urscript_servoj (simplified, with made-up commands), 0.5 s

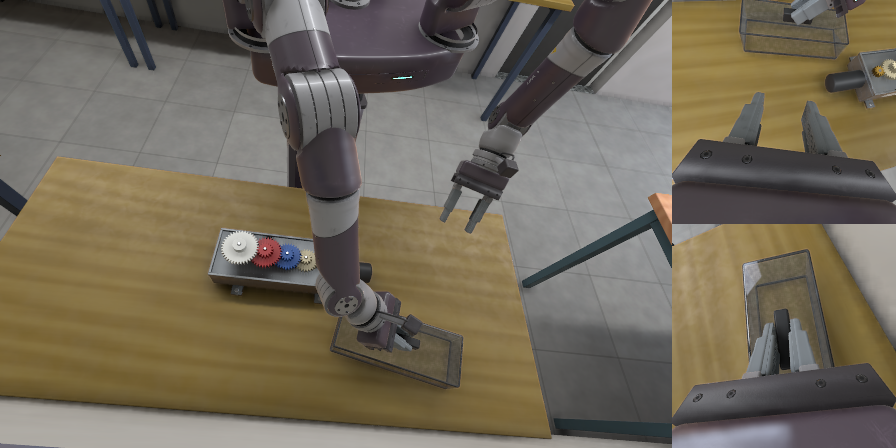R joints -8 79 19 52 92 35 44, 602 20 86, 33 63 -70, 89 -46 0, 18. L joints 21 24 66 99 129 50 -8, 399 177 174, 59 -41 -70, -57 -82 0, 47. Torso joints 907. Base. Camera 674 -219 737, -46 20 -86, 19 97 12
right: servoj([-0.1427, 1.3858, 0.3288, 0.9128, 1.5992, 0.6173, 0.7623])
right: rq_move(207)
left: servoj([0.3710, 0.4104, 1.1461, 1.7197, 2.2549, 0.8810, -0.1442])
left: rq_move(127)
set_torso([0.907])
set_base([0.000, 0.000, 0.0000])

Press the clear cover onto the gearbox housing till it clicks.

right: servoj([-0.0817, 1.0477, 0.4716, 1.1810, 1.6120, 0.6668, 0.6349])
right: rq_move(255)
left: servoj([0.3710, 0.4088, 1.1474, 1.7213, 2.2561, 0.8822, -0.1461])
